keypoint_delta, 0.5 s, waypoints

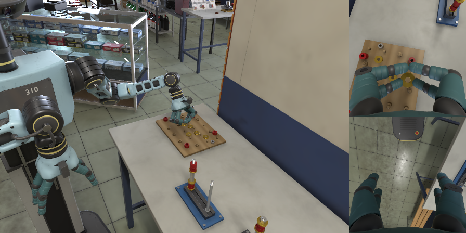R -252 510 407, 0 100 0, 74 0 67, 112, tips 19 -66 131, 19 66 131, -19 66 131, -19 -66 131. L 78 685 929, 33 86 -40, -77 1 -63, 0, tips 19 9 105, 19 -6 103, -19 -17 109, -19 17 109. Base. Camera 802, 2 57 82, 100 -3 0

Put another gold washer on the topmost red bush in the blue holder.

R500500500500500500500500500 L510428275526498516519498523t500500499i500500500m500512492r500488492 B500500500
